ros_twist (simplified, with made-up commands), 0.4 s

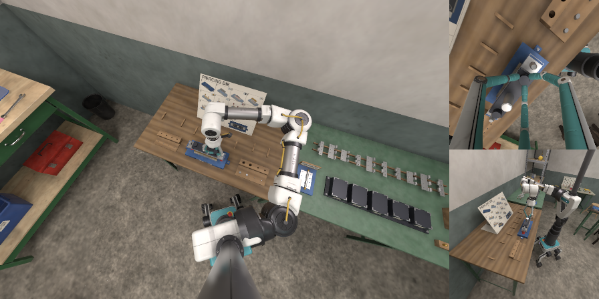R 454 -49 124, 0 0 -100, -86 51 0, 23, tips 0 -18 198, 16 9 199, -15 10 199. Base. Camera 136 -21 939, 36 -9 -93, -26 -97 0

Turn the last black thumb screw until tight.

twist: {linear: {x: 0.001, y: 0.001, z: 0.000}, angular: {x: 0.00, y: 0.00, z: 0.02}}
gripper: {position: 0.028}
thumb: {thumb_x: 0.000, thumb_y: -0.009, thumb_z: 0.001}
index: {index_x: 0.012, index_y: 0.006, index_z: 0.002}
middle: {middle_x: -0.009, middle_y: 0.006, middle_z: 0.001}
cmd_vel: {linear: {x: 0.000, y: 0.000}, angular: {z: 0.000}}
